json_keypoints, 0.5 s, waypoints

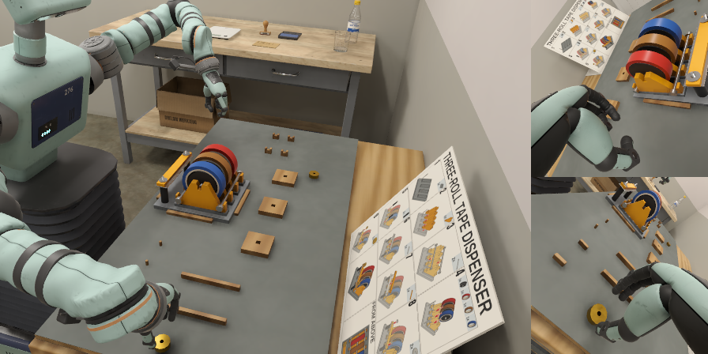R 614 -420 60, 0 0 -100, 1 100 0, 41, tips 13 13 105, 20 66 105, 6 66 105. L 486 185 153, 0 0 -100, -84 55 0, 15, tips 14 -20 91, 14 -58 91, 5 -37 62. Base. Camera 853 -788 621, -18 82 -54, 97 25 5
{"right": {"points": [613.8, -420.3, 180.4, 613.7, -450.3, 60.3, 614.2, -389.8, 60.5], "thumb": [12.9, 12.7, 104.6], "index": [19.7, 65.6, 105.3], "middle": [5.5, 66.0, 105.1]}, "left": {"points": [486.1, 185.6, 272.6, 471.1, 194.9, 152.6, 500.1, 175.8, 152.5], "thumb": [13.8, -20.2, 90.9], "index": [14.3, -58.3, 91.5], "middle": [5.3, -36.5, 62.0]}, "base": [0.0, 0.0, 0.000]}

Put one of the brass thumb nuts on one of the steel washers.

{"right": {"points": [613.8, -420.4, 180.4, 613.7, -450.5, 60.4, 614.1, -389.7, 60.5], "thumb": [13.0, 12.4, 104.6], "index": [19.7, 65.8, 105.3], "middle": [5.5, 66.1, 105.1]}, "left": {"points": [508.8, 246.5, 292.0, 502.3, 262.7, 172.0, 515.2, 230.0, 172.0], "thumb": [13.9, -19.6, 90.9], "index": [14.3, -58.0, 91.4], "middle": [5.3, -36.5, 62.1]}}
